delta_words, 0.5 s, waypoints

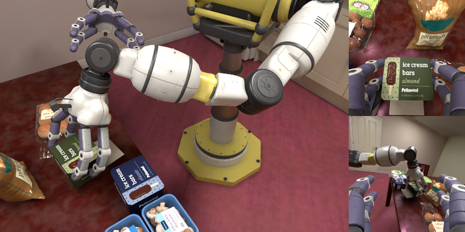R -252 484 925, 19 7 -98, -95 -25 -20, 202, tips 29 -117 235, 29 116 235, -29 116 235, -29 -116 235. L -326 669 551, -38 86 -34, -67 0 74, 137, tips 29 84 236, 29 -78 235, -29 -79 235, -29 82 235. Camera 770, -1 67 74, 100 2 0

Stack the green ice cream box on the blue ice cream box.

R right 0 L left 1 up 59 away 1 tipaway 0 close 15t500497500i500510500m500511500r500485501
